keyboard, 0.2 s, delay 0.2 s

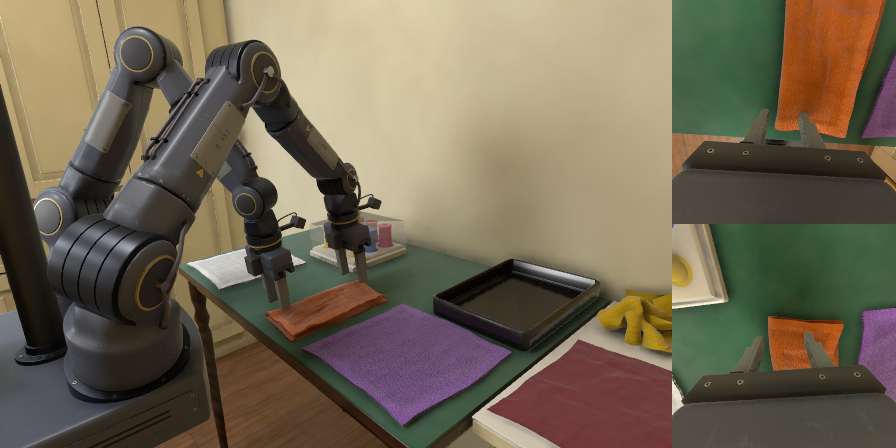R 15 366 891, 10 99 6, 59 -1 -81, 57. L -146 375 790, 8 99 7, 61 0 -79, 42. Base. Camera 412, -2 27 96, 100 7 0

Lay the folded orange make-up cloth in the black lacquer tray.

R> a2 f10 w3 i1 x14 L> a1 f2 x3
